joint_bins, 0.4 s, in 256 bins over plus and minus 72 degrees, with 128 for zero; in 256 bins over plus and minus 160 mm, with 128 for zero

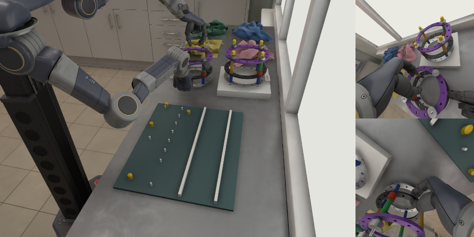R joints -4 53 -63 66 61 -63 153, 496 211 52, 12 94 -31, -4 -31 -95, 0, tips 15 39 123, 23 54 125, 6 53 126, -10 43 56, -22 42 51. L joints 57 100 -92 105 62 -78 83, 520 279 190, 0 -1 -100, -87 -49 0, 35, tips 15 -22 124, 24 -72 125, 6 -72 125, -10 -40 66, -22 -39 59. Torso joints 660. Base. Camera 548 -823 641, -9 78 -62, 100 8 -4

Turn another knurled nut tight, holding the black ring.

128 128 128 128 128 128 128 0 128 128 128 128 128 128 128 128 128 128 128 128 128 128 128 102 127 125 111 128 111 150 94 128 128 128 128 128 128 128 128 128 128 128 128 128 128 128 128 128 128 128
